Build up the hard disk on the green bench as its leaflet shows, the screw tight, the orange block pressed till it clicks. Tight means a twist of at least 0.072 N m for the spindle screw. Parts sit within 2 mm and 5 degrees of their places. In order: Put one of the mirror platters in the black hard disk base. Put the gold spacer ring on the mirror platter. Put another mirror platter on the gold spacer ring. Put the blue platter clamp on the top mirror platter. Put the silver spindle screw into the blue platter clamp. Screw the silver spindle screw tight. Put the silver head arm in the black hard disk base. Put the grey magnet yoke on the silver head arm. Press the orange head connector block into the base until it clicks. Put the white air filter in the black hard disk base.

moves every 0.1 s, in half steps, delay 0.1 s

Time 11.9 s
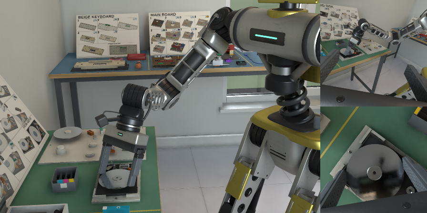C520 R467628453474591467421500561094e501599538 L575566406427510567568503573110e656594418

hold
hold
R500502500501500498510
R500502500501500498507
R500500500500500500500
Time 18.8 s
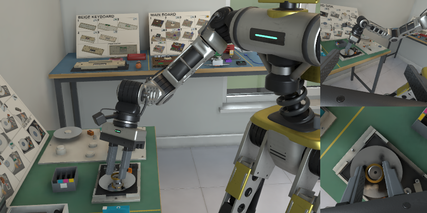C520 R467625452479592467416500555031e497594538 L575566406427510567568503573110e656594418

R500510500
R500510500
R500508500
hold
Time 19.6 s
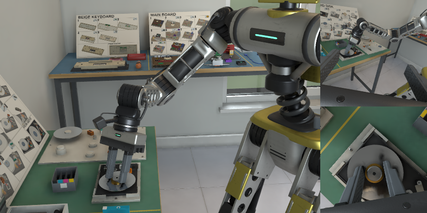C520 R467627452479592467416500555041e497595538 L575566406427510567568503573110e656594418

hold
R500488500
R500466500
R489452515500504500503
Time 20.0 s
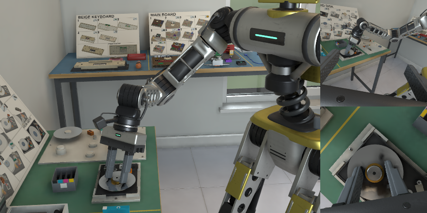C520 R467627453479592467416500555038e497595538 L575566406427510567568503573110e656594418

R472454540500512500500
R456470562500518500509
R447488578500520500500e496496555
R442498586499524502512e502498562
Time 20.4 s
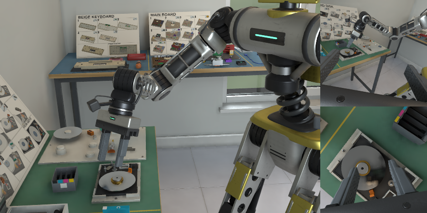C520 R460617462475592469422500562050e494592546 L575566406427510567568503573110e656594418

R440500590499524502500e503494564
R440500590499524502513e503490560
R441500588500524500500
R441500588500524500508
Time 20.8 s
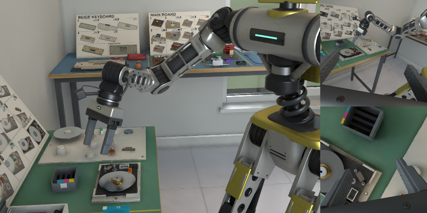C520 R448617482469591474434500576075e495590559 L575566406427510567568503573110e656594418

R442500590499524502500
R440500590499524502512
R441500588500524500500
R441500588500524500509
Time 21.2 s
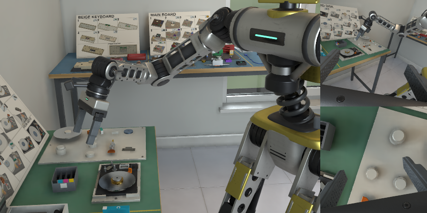C520 R435617502465591479449500586095e496586570 L575565406427510567568504573110e656594418

R442500590499524502500e506488531
R442500590501524503506
R444502587501524503500
R452512573499520502500
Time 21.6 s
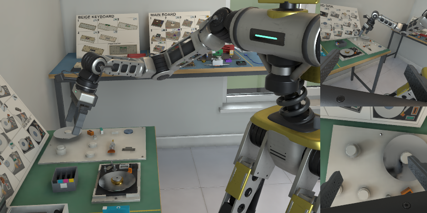C520 R424617519461591485464500593110e497583575 L575566406427510567568503573110e656594418

R468528549500514500500
R485528526
R495516507
R500504500
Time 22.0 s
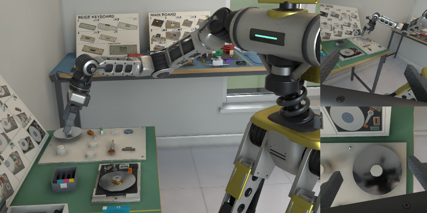C520 R416622531460591489474500596110e497582577 L575566406427510567568503573110e655594418

hold
hold
hold
R500518500500502500492
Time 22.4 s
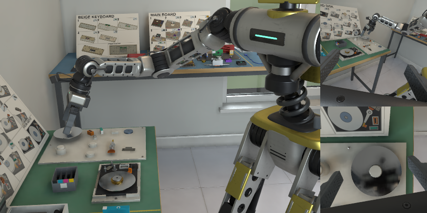C520 R416622530460591489474500596110e497582577 L575566406427510567568503573110e656594418

R500534500
R500530500500500500500
R499512502
R500502500
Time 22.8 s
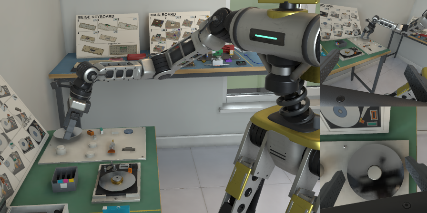C520 R416628531460591489474500597102e498584576 L575566406427510567568503573110e655594418

hold
R498500499499500502485
hold
R500500500500500500500
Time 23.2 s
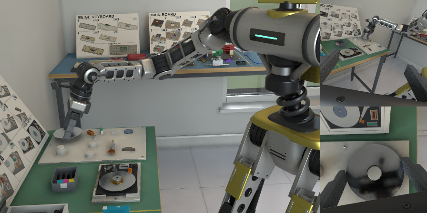C520 R416628530459590489474500597092e498584577 L575566406427510567568503573110e656594418

hold
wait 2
R500478500
R503456497
R516450478500494500500
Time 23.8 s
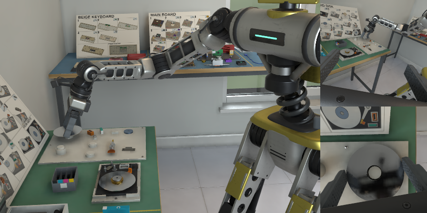C520 R416623530459590489474500597092e498583577 L575566406427510567568503573110e655594418

R531458452500486500500
R545476430500480500500
R555492412500478500500e499518476
R561500407501476498500e499524467
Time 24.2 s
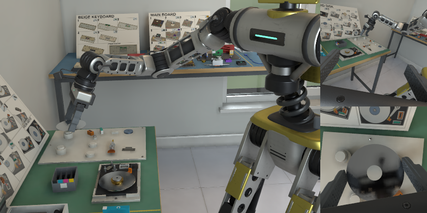C520 R425617516460590484462500592092e497584575 L575565406427510567568504573110e656594418

R561500407499474497500
R561500407498474499500
R561502407500474500500
R561500407500474500500
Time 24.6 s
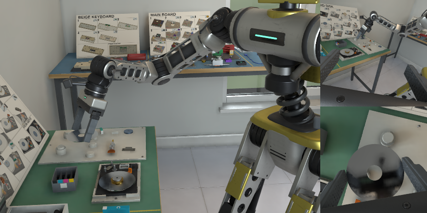C520 R437617498464591477447500585092e496587569 L575566406427510567568503573110e655594418

R561500407500476500500
R561500407500476500500
R563500407498474499500
R561500408498474499500e501516437
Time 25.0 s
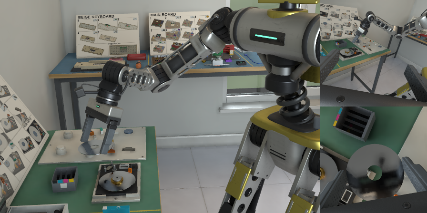C520 R451617478469591471432500573092e495590558 L575566406427510567568503573110e656594418

R561500408500476500500
R562504411500476500500
R556510419500478500500
R536530446498484499500
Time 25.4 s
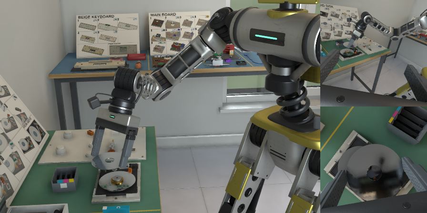C520 R464618458475591466419500559092e495593544 L575566406427510567568503573110e656594418

R517544475
R505532493500498500500
R501510498
hold
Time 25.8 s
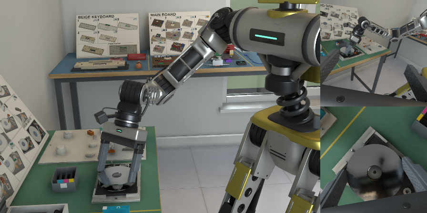C520 R467624452477591465416500555092e497595539 L575566406427510567568503573110e655594418

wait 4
R501500503
hold
R500500500
hold
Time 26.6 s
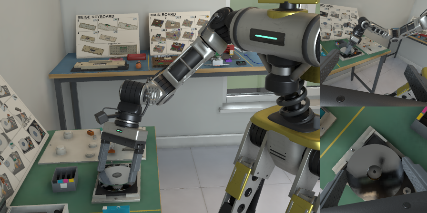C520 R467625453477591465416500555092e497595540 L575566406427510567568503573110e656594418

hold
R500506500
R500512500
R500514500
R500510500
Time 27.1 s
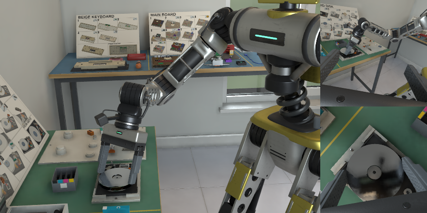C520 R467626453477591465416500555092e497595540 L575566406427510567568503573110e656594418

hold
R500502500
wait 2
R500502500500500500510
R500502500500500500509
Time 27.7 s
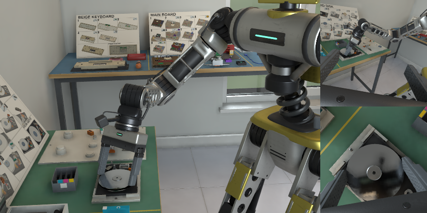C520 R467627453476591465416500555092e497596540 L575566406427510567568503573110e656594418

hold
hold
R500488500
R500466500
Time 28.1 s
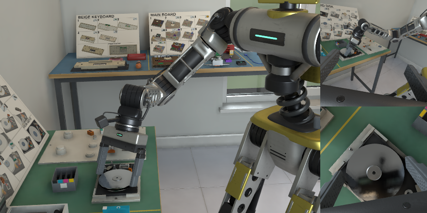C520 R467626453477591465416500555102e497595540 L575566406427510567568503573110e656594418

R500454515500504500500
R500456541501510498500
R497470568501518498490e504502547
R497488588501524498500
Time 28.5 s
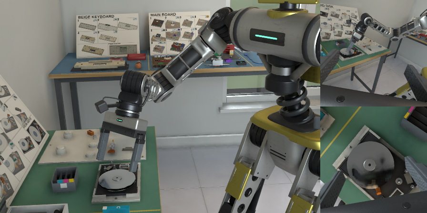C520 R467618459475591466419500559091e496594542 L575566406427510567568503573110e656594418

R497498599501526498491
R498500601501526498500
R498502601503526499490
R498502601503526499500
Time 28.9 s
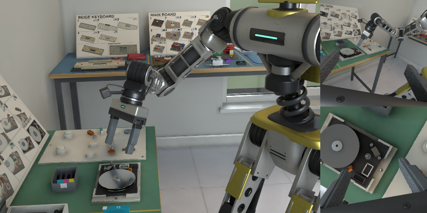C520 R467617483469591473434500575072e500594563 L575566406427510567568503573110e655594418

R498500601501526498491
R498500601501526498500
R498502601503526499493e534472584
R498502601502526501500e537464581
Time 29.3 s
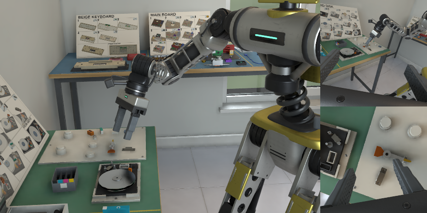C520 R467617502466591479448501586056e504590578 L575566406427510567568503573110e656594418

R498500601501526498490e538450584
R498500601501526498500e542438581
R500502598503526499500e546440572
R499508593503524499500e554458558
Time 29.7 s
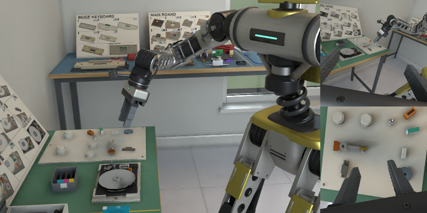C520 R466618527463592487469501595046e516576600 L575565406427510567568504573110e655594418

R499520574501518498500e554488536
R499538543500510500500e540506517
R499538517502504501497e518510503
R500520504
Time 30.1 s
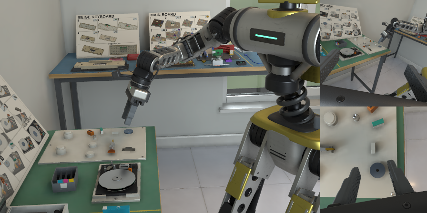C520 R466624538462592490477500597043e525575605 L575566406427510567568503573110e656594418

hold
hold
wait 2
R502514501500502500496
R502526501
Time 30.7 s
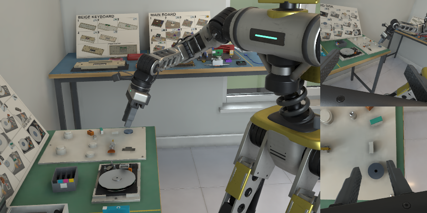C520 R466625538462592491477500597043e525576604 L575566406427510567568503573110e656594418

R499528502500500500500
R500524500
R500516500
R500508500
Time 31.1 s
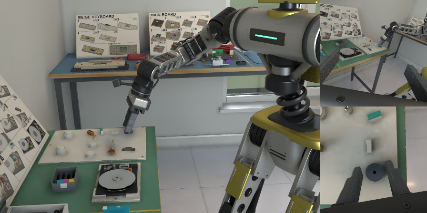C520 R467630538462592491478500597039e526578604 L575566406427510567568503573110e656594418

hold
hold
R500500500500500500485
hold
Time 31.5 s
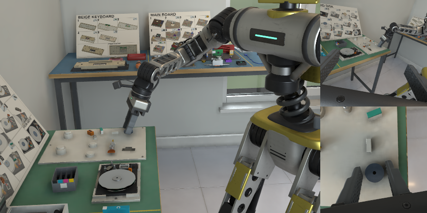C520 R467631538462592491478500597039e526578604 L575566406427510567568503573110e656594418

hold
hold
R500500500500500500493
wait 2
R500480500
R501458498
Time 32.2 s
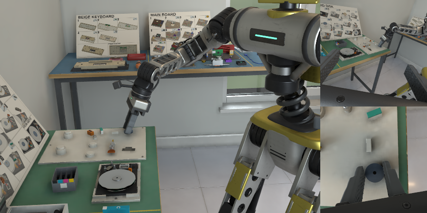C520 R466629538462592491478500597031e526577604 L575566406427510567568503573110e656594418

R501446492500498500500
R500446480500494500500
R499460452500488500500
R500478424500480500500e438508461
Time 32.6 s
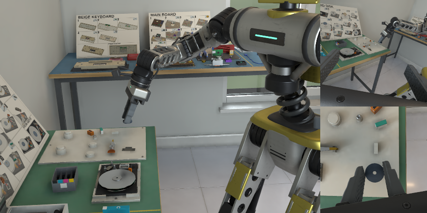C520 R467619533462592489473500596031e519574603 L575565406427510567568504573110e656594418

R499490406500476500504e443544439
R501498396498474499500e451564421
R501500390498472499500
R501498390500472500500
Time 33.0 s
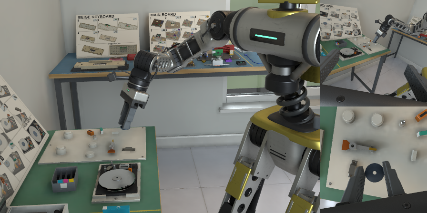C520 R467618514465592483457500590031e510582592 L575566406427510567568503573110e656594418

R501498390500472500500
R501500392497472501500
R501500392497472501500
R502498392500472500500
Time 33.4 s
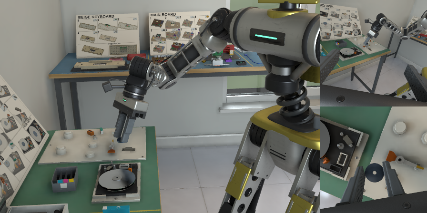C520 R467618490469592476439500579031e501591571 L575566406427510567568503573110e656594418

R502498392500472500500
R502500394498472499500
R501502396498472499500
R502506399497474501500
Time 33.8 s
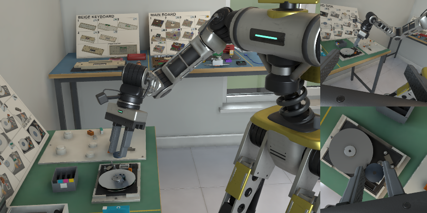C520 R467618466475592471424500564031e496593551 L575566406427510567568503573110e656594418

R501520426497482501500
R501536461498490499500
R499532487e512514492
hold
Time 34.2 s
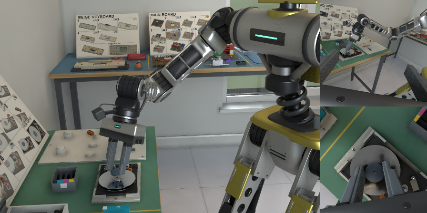C520 R467623453479592468416500555031e495592538 L575566406427510567568503573110e656594418

R500502500499500502500
hold
hold
R500504500
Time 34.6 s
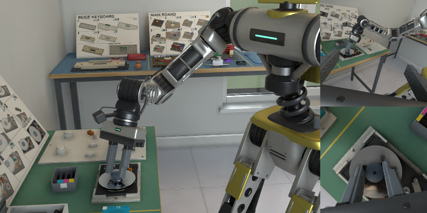C520 R467624453478592467416500555031e496594538 L575566406427510567568503573110e656594418

R500510500
R500512500
R500510500
hold
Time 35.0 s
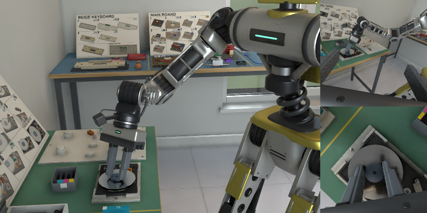C520 R467625453478592467416500555031e496594538 L575566406427510567568503573110e655594418

hold
R500502500501500498510
R500502500501500498507
hold
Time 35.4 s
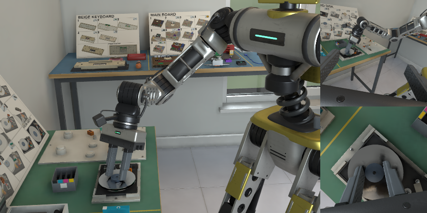C520 R467626453479592467416500555040e496594538 L575566406427510567568503573110e655594418

R500500500
R500498500
R499480502
R498458506502498501500
R489458532504488500500
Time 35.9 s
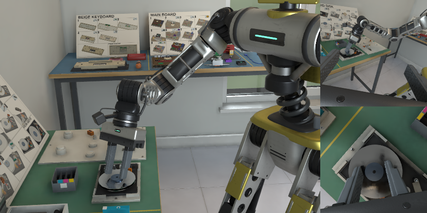C520 R467622453479592468416500554038e495593538 L575566406427510567568503573110e655594418

R477472564510478498496
R470486585514472497500
R468496591516468498494
R466502594516466498500
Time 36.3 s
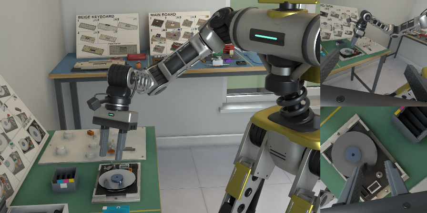C520 R461618470486595473407497536036e491587550 L575566406427510567568503573110e655594418

R466502594516466498493
R466502594514468497500e498476556
R466500594514468497497
R466502594516468498500
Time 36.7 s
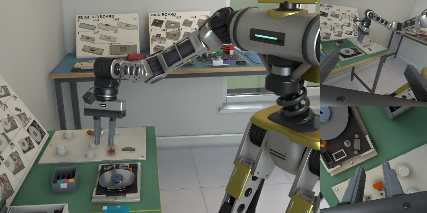C520 R454618491494598481401496511026e490581563 L575565406427510567568504573110e655594418

R465502594516468498497
R464502595516468498500
R466502596516466498500
R466502594516466498500
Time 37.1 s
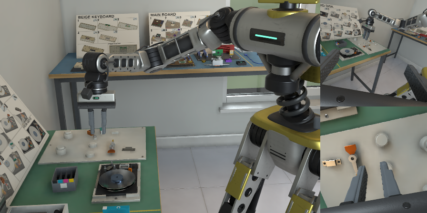C520 R447618511498600492401497486023e490575573 L575566406427510567568503573110e656594418

R468506591516468498500
R475522568512478498500
R484538537506488501500
R494532515
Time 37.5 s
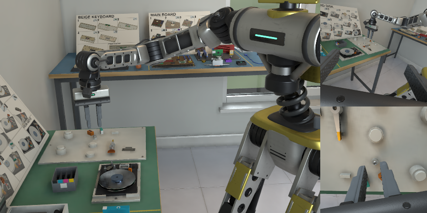C520 R441623526500600500405500469023e492572578 L575566406427510567568503573110e656594418

R498514504502498501500
hold
hold
hold
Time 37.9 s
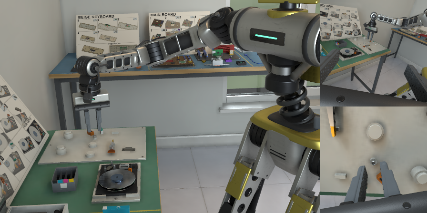C520 R441625526500600500405500468023e492572578 L575566406427510567568503573110e656594418

hold
hold
R501500498
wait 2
R500518500500500500493
R500536500
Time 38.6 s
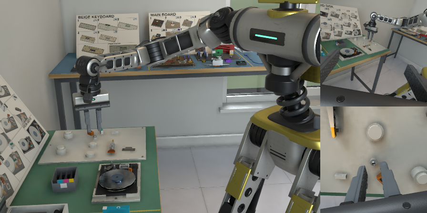C520 R441625526499600500405500468021e492572578 L575566406427510567568503573110e656594418

R500530500
R500512500
hold
hold
